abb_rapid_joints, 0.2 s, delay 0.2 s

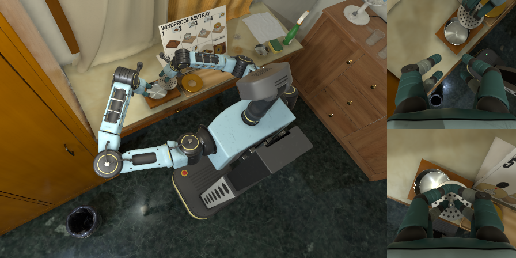R joints 70 5 -70 83 49 -88 135, 537 79 908, 38 16 -91, 41 -91 1, 0, tips 19 -5 128, 19 5 128, -19 11 130, -19 -12 130. L joints 80 77 -63 120 99 -82 86, 453 255 1012, 28 -30 -91, -74 -68 0, 36, tips 19 26 131, 19 -26 131, -19 -26 131, -19 26 131. Torso joints 643. Base. Camera -107 453 1903, 28 -31 -91, -52 -85 13
T_ROB_R: MoveAbsJ [69.8,4.6,-69.8,82.6,49.0,-87.9,135.1], vmax, fine, tool0;
T_ROB_R: g_MoveTo 0.0;
T_ROB_R: Set_thumb [18.6,-5.4,127.9];
T_ROB_R: Set_index [18.6,4.9,127.6];
T_ROB_R: Set_middle [-18.6,11.1,130.2];
T_ROB_R: Set_ring [-18.6,-11.5,130.4];
T_ROB_L: MoveAbsJ [79.9,77.4,-63.3,119.8,98.5,-81.5,85.5], vmax, fine, tool0;
T_ROB_L: g_MoveTo 35.6;
T_ROB_L: Set_thumb [18.9,25.9,131.1];
T_ROB_L: Set_index [18.6,-25.9,131.3];
T_ROB_L: Set_middle [-18.6,-25.6,130.9];
T_ROB_L: Set_ring [-18.6,25.6,131.3];
Set_torso [642.7];
Set_base [0.0,0.0,0.0];

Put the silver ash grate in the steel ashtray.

T_ROB_R: MoveAbsJ [71.3,-8.7,-71.6,66.6,45.8,-83.5,135.9], vmax, fine, tool0;
T_ROB_R: Set_thumb [18.6,7.2,120.9];
T_ROB_R: Set_index [18.6,-15.2,114.7];
T_ROB_R: Set_middle [-18.6,-16.2,114.3];
T_ROB_R: Set_ring [-18.6,16.8,113.7];
T_ROB_L: MoveAbsJ [79.9,77.3,-63.3,119.9,98.5,-81.4,85.7], vmax, fine, tool0;
T_ROB_L: g_MoveTo 35.3;
T_ROB_L: Set_thumb [18.9,26.0,131.1];
T_ROB_L: Set_index [18.6,-26.5,130.8];
T_ROB_L: Set_middle [-18.6,-26.5,131.2];
T_ROB_L: Set_ring [-18.6,25.9,131.4];
Set_base [0.0,-0.2,0.0];
